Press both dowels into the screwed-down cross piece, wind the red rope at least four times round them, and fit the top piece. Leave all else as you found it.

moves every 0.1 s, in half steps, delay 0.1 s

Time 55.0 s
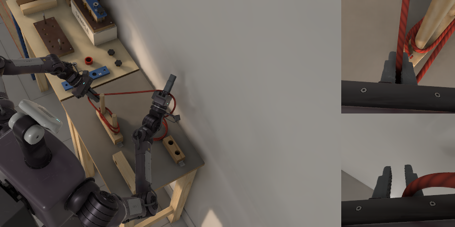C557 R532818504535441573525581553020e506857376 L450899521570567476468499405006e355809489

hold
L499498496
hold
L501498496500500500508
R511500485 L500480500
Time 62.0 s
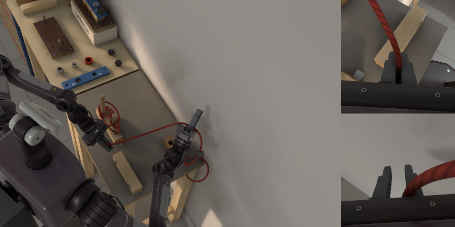C557 R558824468541441570529581551020e517855345 L467882453562570464450500414006e355805489

R478494528500498500500 L455448577500500502500
R474492531 L455454577
R470490538500496500500 L456460581500498502500
R464490546 L455466587500494502500
R461490552500496500500 L458474590500492500500
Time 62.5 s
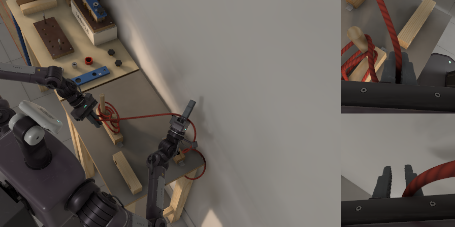C557 R550822479540441571528581552020e515857354 L454870476562571466452500412006e340799482

R458488555500496500500 L460480592500492500500
R456488556500496500500 L461482594502492500500
R456488556500496500500 L466486597502490500500
R454486558500496500500 L470496600500488500500
R456488556500496498500 L476514598500488500500
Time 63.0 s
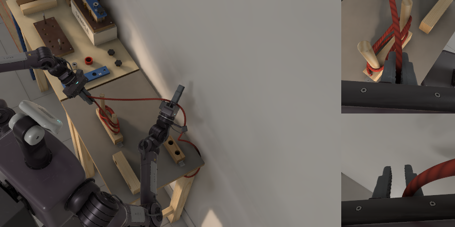C557 R538819495537441572526581553020e510858370 L444867502565570470459499409006e337798480

R462490546500496500500 L482534595502488500500
R474494531 L489556585502488500500e537508526
R485496516498498500500 L491576576504488499500e541512525
L491586574506488499500e543522527
L488594577506486499500e547528524
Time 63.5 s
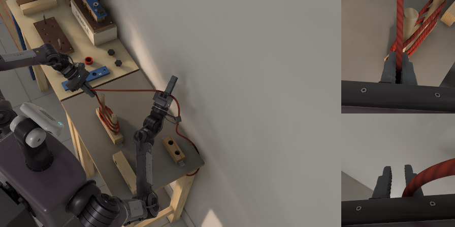C557 R533817501536441573525581553020e507857376 L446883516568567470462497408006e349802487

L484590580e543530516
L479582583509484502500
L475566584512482505510
R496506517 L496504511498500500500 B500500500
hold
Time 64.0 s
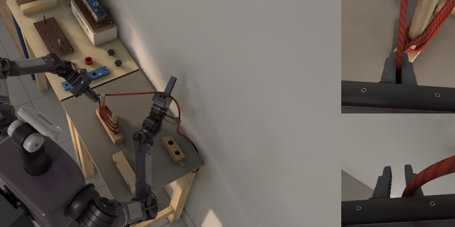C557 R532817501536441573525581553020e506857377 L447893518571560463458494409006e358808490

hold
L496502511509492504505
hold
L496502509
L498504507505496503496
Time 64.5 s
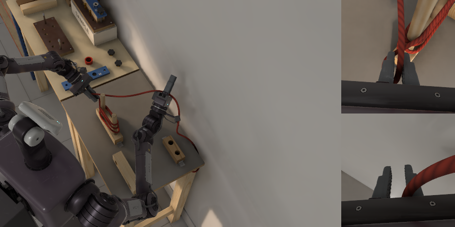C557 R532817502536442573525581553020e507857376 L447893520571561464459494409016e356807490

R499500502 L500502502
hold
hold
hold
hold
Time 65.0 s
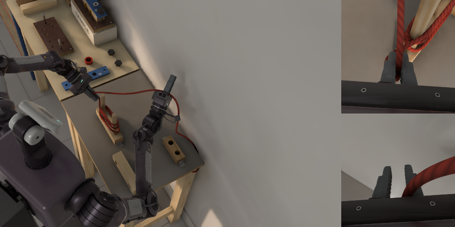C557 R532818503536442573525581553020e507857376 L447894520570562465459495409006e356807490

hold
hold
hold
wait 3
L504508509510486506509
R501500496 L507512521517476510520
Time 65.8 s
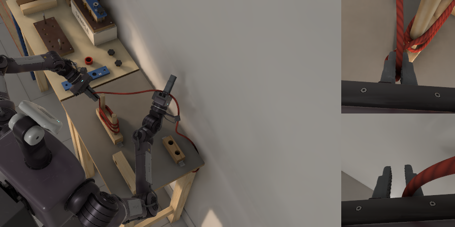C557 R532818503536442573525581553020e507857376 L448894520570563467461496408006e355807489

R503512487500502500500 L502482524514484509500
R507528480 L499448529507496504530
R519532467500504498500 L515424527504502501500
R532528453500506498500 L535412510502506500500
R543516438 L553408491502508500500
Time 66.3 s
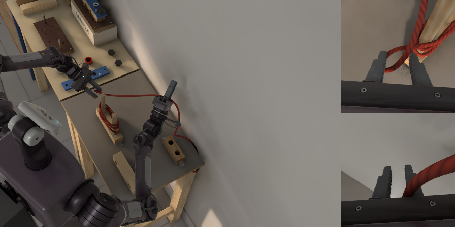C557 R535824497537442572527581552020e507859370 L451883526569568476467501406036e353802489

R548506427502504500500 L567414478500510502500
R552502424502504500500 L572418475500510502500
R551502430500504500500 L574422474500508500500
R552502432500504500500 L573432468500508500500
R550502433500504500500 L574442456500508498500
